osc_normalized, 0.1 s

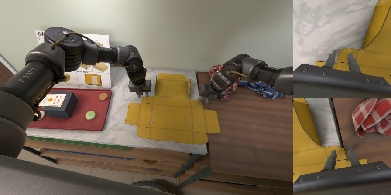R 638 -206 29, 14 13 -98, 8 -99 -12, 36. L 611 127 29, 16 -11 -98, 8 -99 13, 36. Base. Head 11 53. Camera 123 14 670, 59 11 -80, 19 -98 0

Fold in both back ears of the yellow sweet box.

[-0.002, 0.011, -0.023, -0.007, 0.004, 0.000, 0.34, -0.003, -0.013, -0.020, 0.005, 0.006, 0.000, 0.35, 0.000, 0.000, 0.000, 0.000, 0.000]
